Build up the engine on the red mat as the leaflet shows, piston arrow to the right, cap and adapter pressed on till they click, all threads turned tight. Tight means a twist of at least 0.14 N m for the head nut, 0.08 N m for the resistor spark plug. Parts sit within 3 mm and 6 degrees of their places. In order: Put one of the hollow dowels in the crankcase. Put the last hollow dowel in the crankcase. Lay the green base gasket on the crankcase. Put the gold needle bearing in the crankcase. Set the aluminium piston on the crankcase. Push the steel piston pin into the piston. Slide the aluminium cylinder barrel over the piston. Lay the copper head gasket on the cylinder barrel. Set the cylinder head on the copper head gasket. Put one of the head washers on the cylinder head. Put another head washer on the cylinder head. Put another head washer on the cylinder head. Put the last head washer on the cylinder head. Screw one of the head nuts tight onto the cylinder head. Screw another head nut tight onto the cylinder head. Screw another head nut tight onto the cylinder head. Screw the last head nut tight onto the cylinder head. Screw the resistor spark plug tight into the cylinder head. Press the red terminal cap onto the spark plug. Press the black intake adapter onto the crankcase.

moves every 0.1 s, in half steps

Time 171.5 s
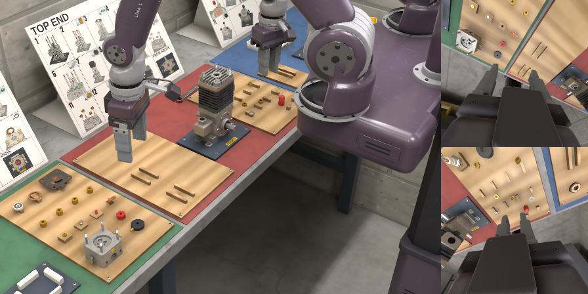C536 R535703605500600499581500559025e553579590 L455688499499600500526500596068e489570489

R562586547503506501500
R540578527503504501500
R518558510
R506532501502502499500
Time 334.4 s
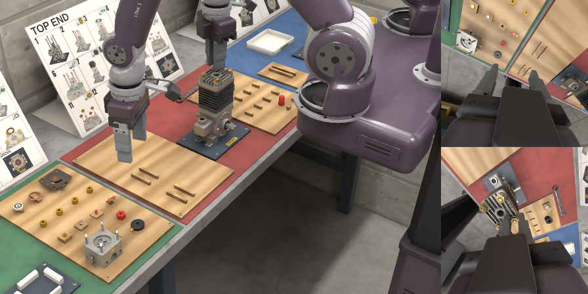C536 R498682576501600500433501574019e542572564 L455688499500600500526500596068e488569490

R504498500501384502500
R503498501500384500500
R503498501500384500500
R503498501500386500500
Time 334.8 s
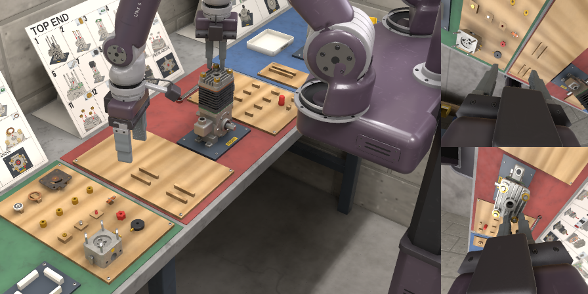C536 R498682575500600500400500496019e542571564 L455688499499600500526500596068e488569490

R503498501500394500481
R502498499500432500500
hold
hold
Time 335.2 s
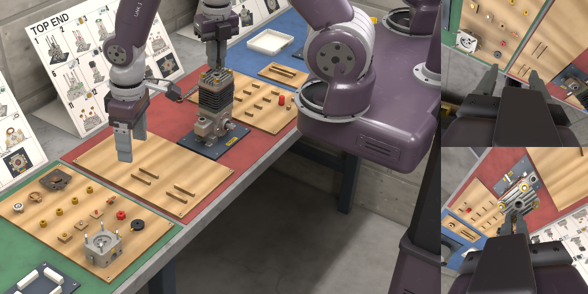C536 R498682575501600500410501456012e542572564 L455688499499600500526500596068e488569490

R502498499501508502500
R502498499501546502500
R502498499498588501500
R502498499498608501500
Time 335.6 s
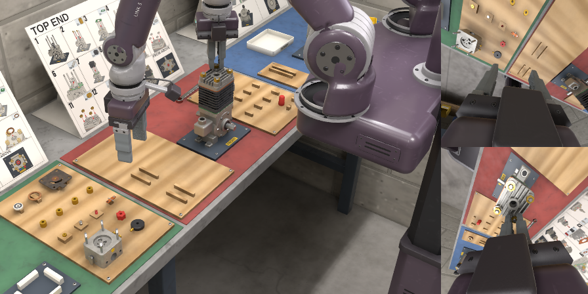C536 R498682575500600500400500499012e542571564 L455688499499600500526500596068e488569490

R502498499500610500500
R502498499500610500500
R502498499500610500500
R502498499500610500500
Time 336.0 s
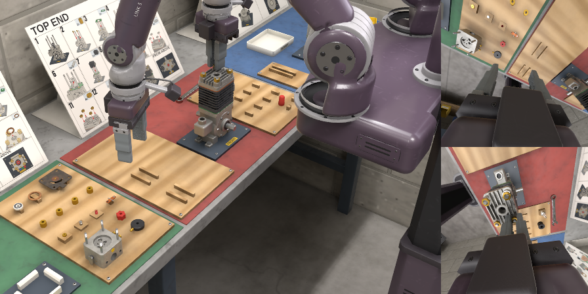C536 R498682575501600500432500573012e542571564 L455688499499600500526500596068e488569490

R502498499500610500500
R502498499500610500500
R502498499500610500500
R502498499499610503500
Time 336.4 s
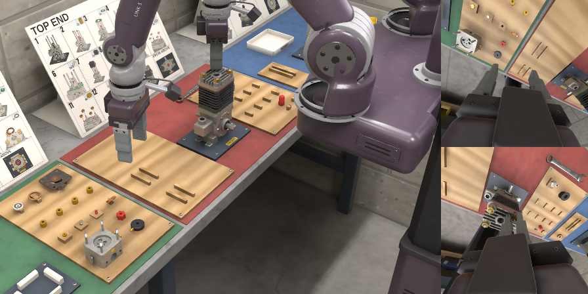C536 R498682575501600500508500600012e542572564 L455688499499600500526500596068e488569490

R502498499499610503500
R502498499500610500500
R502498499500610500500
R502498499500610500500
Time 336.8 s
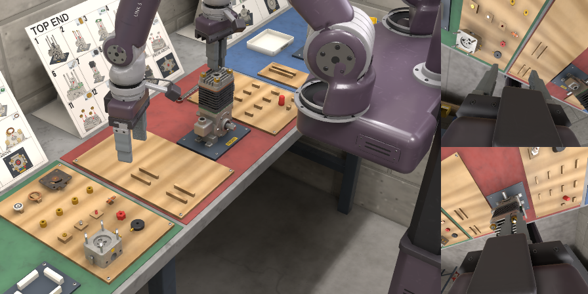C536 R498682575501600500579499562012e542572564 L455688499499600500526500596068e488569490

R502498499498610501500
R502498499498610501500
R502498499500608500500
R502498499500602500500
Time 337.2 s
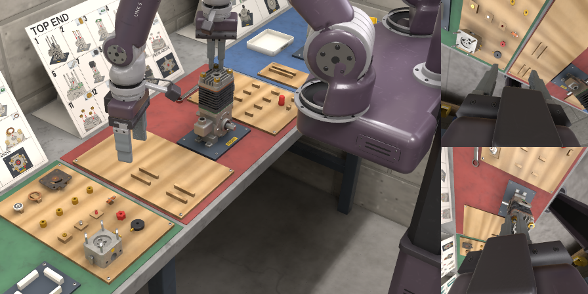C536 R498682575501600500599499486012e542572564 L455688499499600500526500596068e488569490

R502498499501596502500
R502498499501584502500
R503498501500568500500
R503498501500540500500
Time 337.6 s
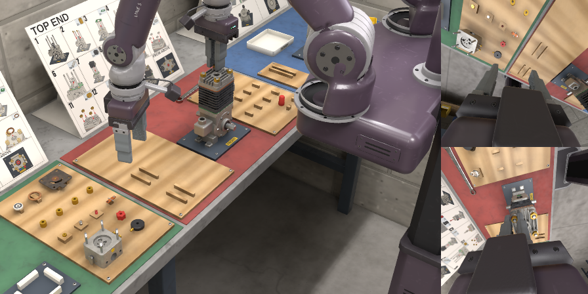C536 R498682575501600500576499435014e542572564 L455688499500600500526500596068e488569490

hold
hold
R503498501498502501500
hold
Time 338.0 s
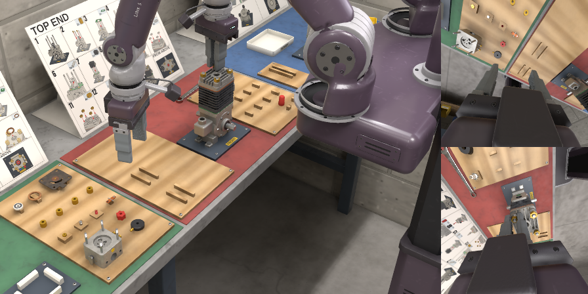C536 R498682575500600499574499433014e542572564 L455688499499600500526500596068e488569490

hold
R503498501502500499510
R503498501502500499508
R503496501500500500500
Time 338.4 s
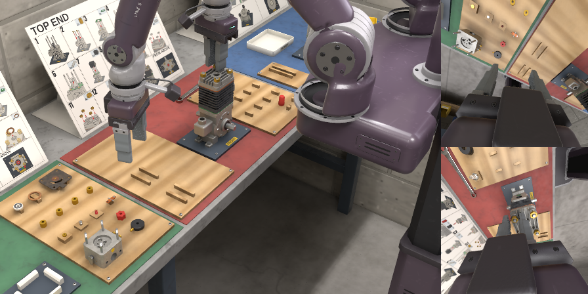C536 R498682575501600500574499433022e542572564 L455688499500600500526500596068e488569490

R503484501
R503472505501494502500
R500474523500472500500
R498484546500446500510
